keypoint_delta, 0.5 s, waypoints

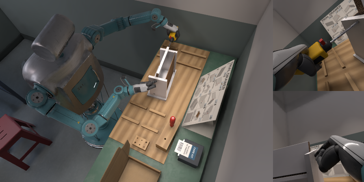R 9 950 636, 80 26 54, 58 -56 -59, 0, tips 21 44 80, 17 51 125, 6 43 75. L 168 990 1022, 17 98 -14, -94 20 28, 0, tips 20 -55 101, 20 -54 116, 5 -42 98. Base. Camera 1172, -9 85 52, 99 11 0

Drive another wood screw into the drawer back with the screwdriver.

R502500510496500505497500506t501500500i501499499m500500500 L497499491503500505502499505t505475477i500516491m501511484 B500500500
